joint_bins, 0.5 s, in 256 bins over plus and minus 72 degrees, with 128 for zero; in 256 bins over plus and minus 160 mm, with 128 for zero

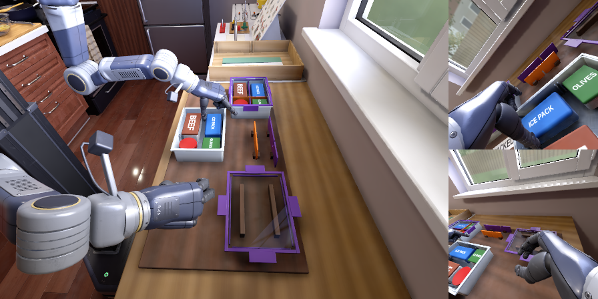R joints 75 4 -48 101 54 -82 -8, 440 -191 146, 0 71 -71, 100 0 0, 20, tips 15 29 125, 23 64 125, 6 64 125, -10 40 66, -22 39 60. L joints 19 -5 -30 102 -19 -50 11, 480 162 72, 20 13 -97, -98 4 -20, 70, tips 15 12 123, 15 -102 125, 6 -43 74, -10 -40 66, -22 -39 60. Torso joints 731. Base. Camera 529 -445 513, -4 70 -71, 100 3 -3

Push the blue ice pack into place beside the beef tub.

128 128 128 128 128 128 128 53 128 128 128 128 128 128 128 128 128 128 128 128 128 128 128 127 129 127 128 127 127 130 187 128 128 128 128 128 128 128 128 128 128 128 128 128 128 128 128 128 128 128
